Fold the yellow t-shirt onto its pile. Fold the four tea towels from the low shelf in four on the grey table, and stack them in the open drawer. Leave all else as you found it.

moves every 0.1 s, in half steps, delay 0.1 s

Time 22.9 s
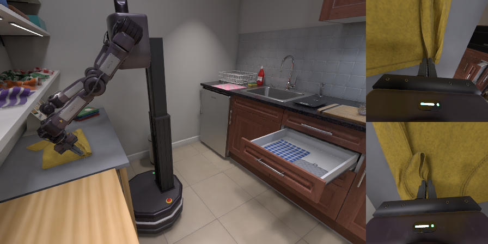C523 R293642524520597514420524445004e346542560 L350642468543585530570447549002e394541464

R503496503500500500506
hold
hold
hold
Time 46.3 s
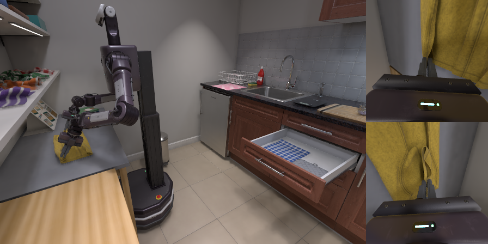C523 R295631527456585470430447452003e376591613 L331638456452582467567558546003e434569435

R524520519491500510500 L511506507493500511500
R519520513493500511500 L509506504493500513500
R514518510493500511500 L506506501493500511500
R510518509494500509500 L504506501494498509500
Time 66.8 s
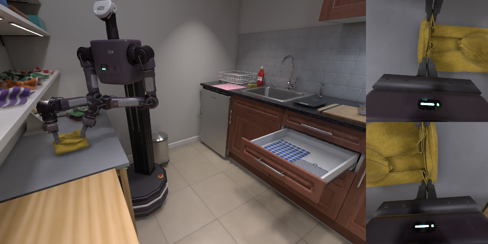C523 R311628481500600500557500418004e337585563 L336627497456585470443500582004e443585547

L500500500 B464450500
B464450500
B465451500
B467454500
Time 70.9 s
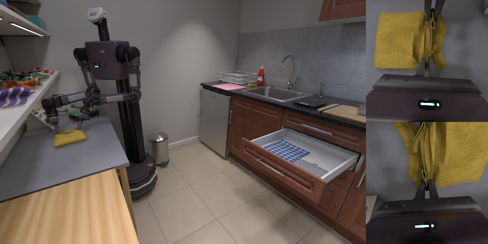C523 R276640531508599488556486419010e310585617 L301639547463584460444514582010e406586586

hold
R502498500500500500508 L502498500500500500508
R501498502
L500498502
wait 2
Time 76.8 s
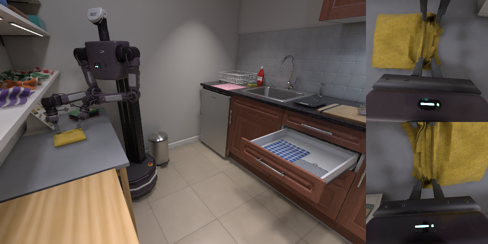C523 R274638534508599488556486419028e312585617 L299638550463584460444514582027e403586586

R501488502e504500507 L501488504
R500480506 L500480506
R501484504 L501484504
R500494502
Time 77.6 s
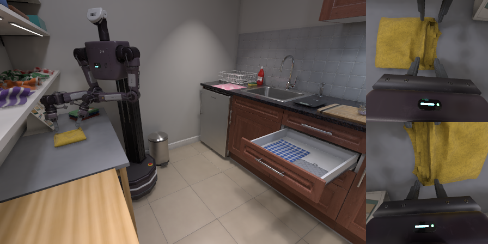C523 R274634535508599488556485419038e314585619 L299633551463584460444514582038e403586585

hold
hold
R501494502500500502503 L502496500500500500503
R501488502 L502488500
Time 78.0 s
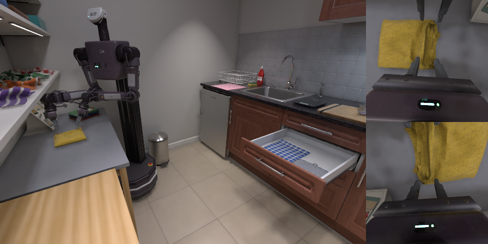C523 R274631535508599488556485419038e315585619 L299631551463584460444514582038e402585584

R501486502 L503486503
hold
hold
hold
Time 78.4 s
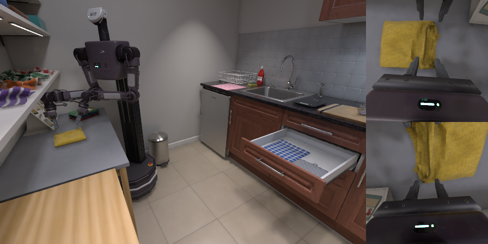C523 R273630535508599488556486419041e315585619 L299629551463584460444514582041e402585583

hold
L502498500
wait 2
R510498492502500500500 L508498492
R519498482504500501500 L515498481501500502500
R526498471503500503500 L524500471505500503500
R536500464505500503500 L532500463506500501500
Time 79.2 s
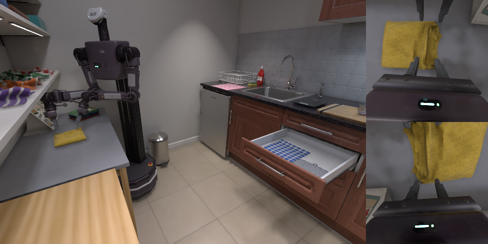C523 R275630533507599489557487419041e313585618 L300629549463584461444513582041e404586583

R542500457507500504500 L538500456508500502500
R542498455507500504503 L539498452507500504503
R540498455505500505500 L538498454507500504500
R538498456505500505500 L536498457507500504500
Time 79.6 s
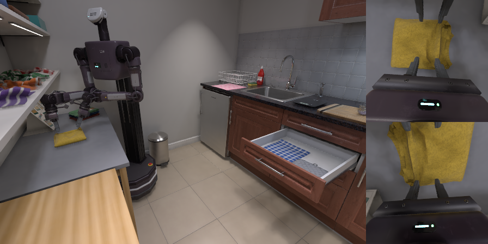C523 R284630523504600494557493418041e306585613 L308629539461586466444508582041e411586587

R535500459507500504500 L533498461507500504500
R535500461507500504500 L530498462507500506500
R532500465507500504500 L528500464507500504500
R526500470505500503500 L524500469507500504500
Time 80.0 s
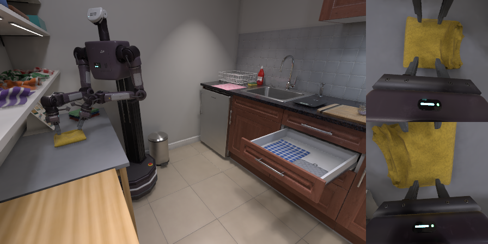C523 R292630514500600500557500418044e302583603 L315629530458586471444501583044e412585597

R515498483501500502500 L515498481e489500510
R505498497 Le510504484
R502498500500500500503 L502500500500498500503e514504477
R511500490501500502500 L509500490502498500500e495500497
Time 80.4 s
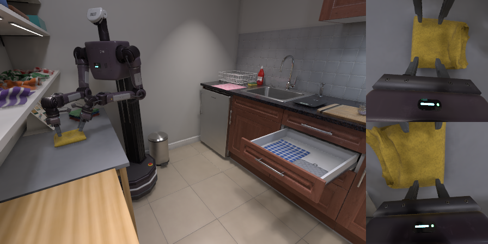C523 R295630509498600502557503418044e301582598 L319629525457586474444497583044e411584599

R519504476505500503500 L518502478505500503500e473496518
R519514474505500503500 L519512476507500504500e464496522
R516520479503500503500 L516522479e467496514
R511520488503500503500 L512520486501500502500e477498509
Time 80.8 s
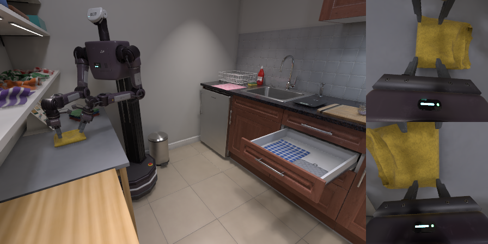C523 R298632505496600505557507418047e301580593 L322631521455586477443493582047e407584601

R506512493 L508514494501500502500
R504506499 L504508499
R502500500
hold
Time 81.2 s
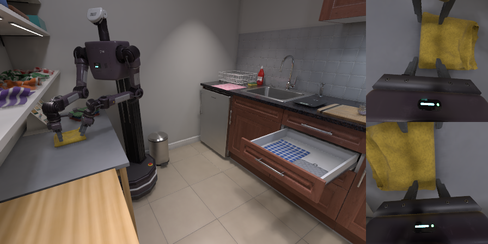C523 R300635503495600507557509418047e300579590 L323634519454586478443491582047e404584603

hold
hold
R499504498502500500500 L497504495502500500500
R498510493504500501500 L494510490504500501500e485502484
R496514493503500503500 L492512490503500503500e490502481
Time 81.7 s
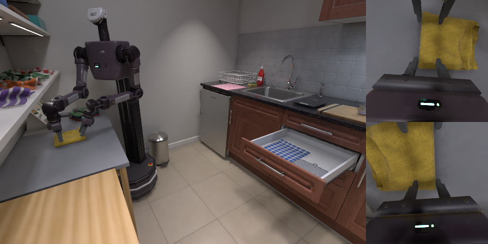C523 R299636503495600508557509418047e300578589 L323635519454586478443491582047e403584602

R497514495 L496512493e491502485
R500512500501500502500 L498512500501500502500e492502492
R501512502 L500512502
R500514502500500500500 L501514502
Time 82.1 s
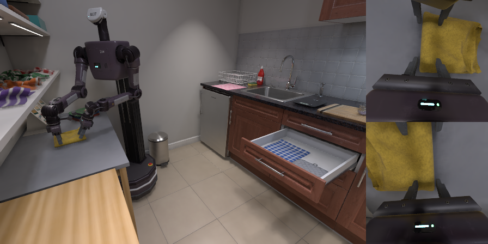C523 R299639501493599510556512418047e300577586 L322638517453586480444488582047e402584600

R500514500 L502516500
R502514500 L500514500
R501512502 L500512500
R500510502 L501512502
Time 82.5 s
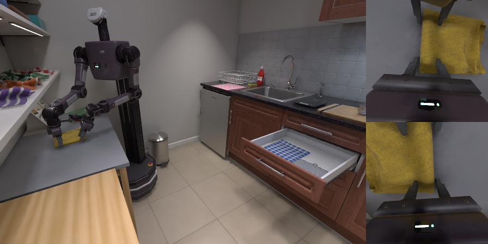C523 R299643501493599510556512418047e300576585 L322641517453586480444488582047e402584599

R500508502 L501508502
R501504502 L502506500
R501504502
hold
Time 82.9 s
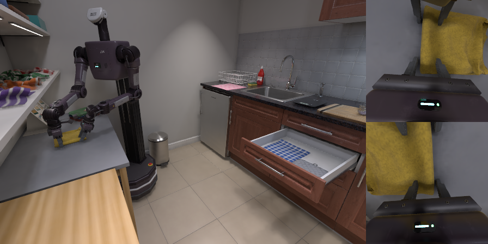C523 R299644501493599510556512418047e299576585 L322643517452586480444488582047e402584599

L501504502
hold
L501502502
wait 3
R499502504500500500493 L501502504500500498493
R499502506500500500488 L501502504500500498488
R499502506 L499502506
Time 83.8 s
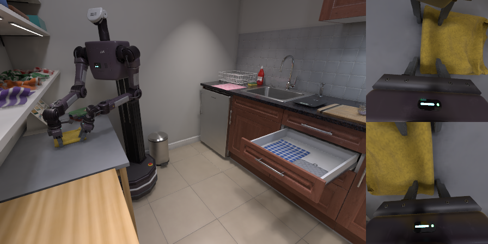C523 R299645501493599510556513418047e299576585 L321643517453586480443488582047e402584599

R496502507500500500482 L498502508500502500482
R496502507
R499502506500500500483 L501504504500500498494
R499502504 L499504504
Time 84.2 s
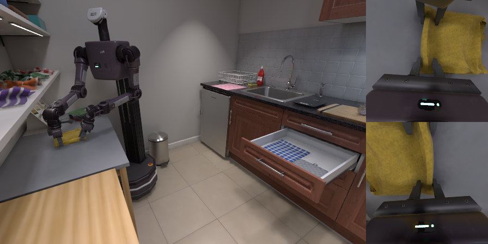C523 R298644502492599510556513418024e299576586 L321643518452586480444487582024e402584599

R499504506499500498493 L499504504500500500493
R499502506 L498504508
R496504509500500500493 L499504510500500498493
L498504510
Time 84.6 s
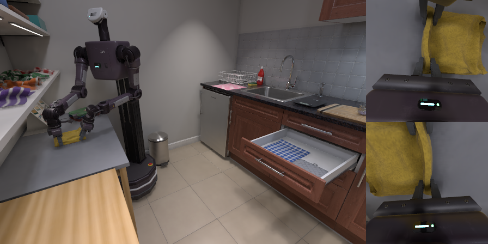C523 R298644502493599509557512418013e299577587 L321643518452585480444488582013e402584599

R496506509502502500496 L498506508500500498496
L498506508
R496506509500500500495 L498504508502500500495
R495506511500500500495 L498504510502502500495
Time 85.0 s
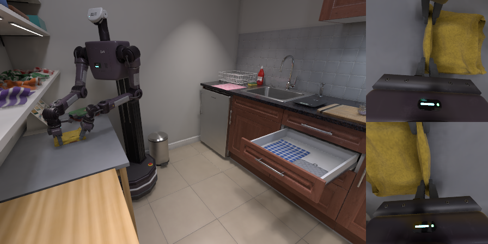C523 R298644503493599510556512418008e299577587 L320643518453586480443488582007e403584599

L495504511500502498500
R496506509502500500500
hold
hold
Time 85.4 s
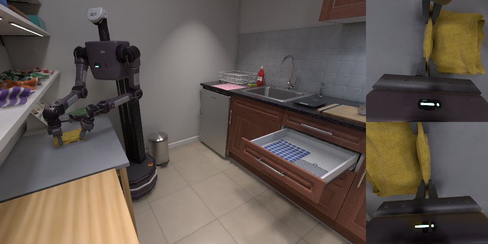C523 R298644503493599509556511418008e299578588 L320643519453586480443488582007e403584599

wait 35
R496500507 L498498508
R496490507500500500500 L498488508
R496478507497500497500 L496476507497500497500
R497468505495500497500 L497466505495500497500
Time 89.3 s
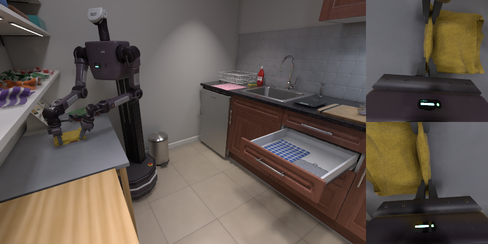C523 R297643503493599509557511418007e299578589 L320642519453586480444488582007e403584600

R499464504495500497500 L501462502495500497500
R499464504495500497500 L500462502495502497500
R499464506497502497500 L499466504495502497500
R496464507497502497500 L496466509495500497500
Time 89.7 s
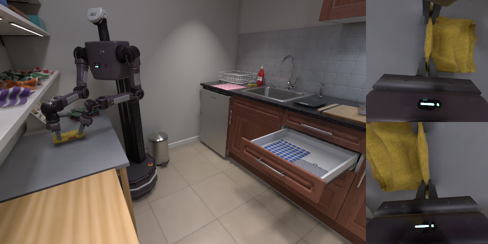C523 R297635504497600505557506418007e300580592 L320634520456586477444493582007e407585598

R493466513495500497500 L493466513495500497500
R492468516495498497500 L490466514495500497500
R492474515495500497500 L493474513495500497500
R496484509 L496484509
